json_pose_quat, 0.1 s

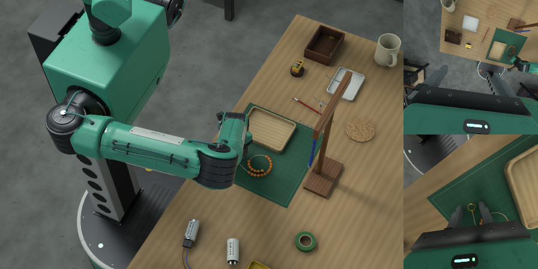R 392 89 12, 0 0 -100, 41 91 0, 40. L 451 516 560, 0 0 -100, 0 -100 0, 110. Base. Camera 840 -857 1722, -29 48 -83, 89 44 -5
{"right": {"position": [0.392, 0.089, 0.012], "rotation": [0.002, -0.208, -0.978, 0.000], "gripper": 0.040}, "left": {"position": [0.451, 0.516, 0.560], "rotation": [0.001, 1.000, 0.001, -0.001], "gripper": 0.110}, "base": [0.000, 0.000, 0.000]}

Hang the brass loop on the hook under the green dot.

{"right": {"position": [0.393, 0.089, 0.011], "gripper": 0.010}}
